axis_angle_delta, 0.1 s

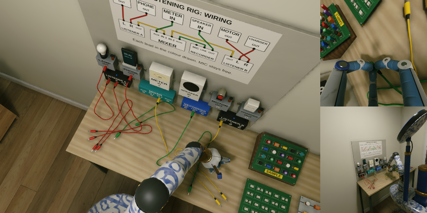R 516 -277 56, 19 -55 -81, -26 77 -58, 8, tips 0 -10 130, 12 4 133, -12 5 133. Base. Camera 199 -92 1282, 35 13 -93, 38 -92 1

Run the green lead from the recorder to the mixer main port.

position: -0.1 3.8 2.5; rotation: -0.28 0.04 0.96 7.1; gripper: 0.0; thumb: 0.0 0.2 -0.1; index: -1.2 -0.3 -0.9; middle: 1.3 -0.4 -0.9
